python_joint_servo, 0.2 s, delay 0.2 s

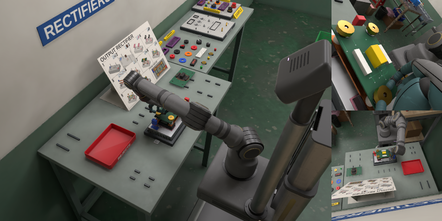R joints 142 -50 119 66 21 114 142, 462 4 104, 4 0 -100, -94 -33 -4, 12, tips 14 22 91, 15 55 92, 5 37 53. Torso joints 420. Base. Camera -10 775 1032, 35 -61 -71, -87 -49 0
arm.servo_j([2.474, -0.875, 2.085, 1.153, 0.371, 1.982, 2.486])
arm.gripper.move(0.012)
arm.move_thumb(0.014, 0.022, 0.091)
arm.move_index(0.015, 0.055, 0.092)
arm.move_middle(0.005, 0.037, 0.053)
torso.move(0.420)
base.move(0.000, 0.000, 0.000)

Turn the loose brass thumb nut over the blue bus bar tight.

arm.servo_j([2.199, -0.700, 2.075, 1.442, 0.013, 1.596, 1.976])
arm.gripper.move(0.018)
arm.move_thumb(0.012, 0.016, 0.091)
arm.move_index(0.014, 0.060, 0.092)
arm.move_middle(0.005, 0.038, 0.053)
